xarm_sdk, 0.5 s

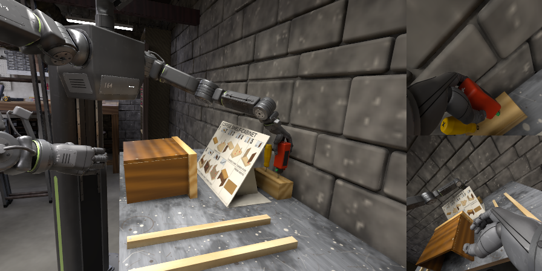R 283 -279 248, -47 85 -22, 88 45 -13, 30, tips 12 18 104, 18 61 105, 3 61 106, -10 62 102, -23 63 92. L 698 287 183, 0 0 -100, -72 -69 0, 41, tips 13 -14 104, 20 -70 105, 5 -66 106, -8 -34 55, -18 -33 50. Base. Camera 740 -671 406, -37 91 -19, 92 39 5
right.set_servo_cartesian([282.8, -279.1, 248.4, -149.4, -75.1, 87.5])
right.set_gripper_position(313)
right.move_thumb(12.4, 18.3, 104.5)
right.move_index(17.8, 60.5, 105.3)
right.move_middle(3.2, 60.6, 105.6)
right.move_ring(-10.5, 61.6, 102.1)
right.move_little(-23.0, 63.2, 91.7)
left.set_servo_cartesian([697.9, 287.4, 183.3, 180.0, 0.1, -46.0])
left.set_gripper_position(434)
left.move_thumb(12.6, -14.2, 104.3)
left.move_index(19.8, -69.9, 105.1)
left.move_middle(5.4, -66.0, 105.5)
left.move_ring(-8.0, -33.6, 55.0)
left.move_little(-18.0, -32.9, 49.7)
base.move(0.0, 0.0, 0.0)

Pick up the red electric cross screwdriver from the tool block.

right.set_servo_cartesian([282.9, -279.2, 248.4, -149.4, -75.1, 87.5])
right.move_thumb(12.5, 18.2, 104.5)
right.move_index(17.4, 61.2, 105.6)
right.move_middle(3.4, 61.3, 105.7)
right.move_ring(-10.5, 61.5, 102.2)
left.set_servo_cartesian([698.0, 286.8, 183.1, 179.9, 0.2, -46.1])
left.set_gripper_position(235)
left.move_thumb(15.8, -47.3, 93.4)
left.move_index(18.8, -51.0, 102.2)
left.move_middle(4.3, -48.1, 99.4)
left.move_ring(-7.9, -33.6, 52.4)
left.move_little(-17.0, -33.0, 47.2)
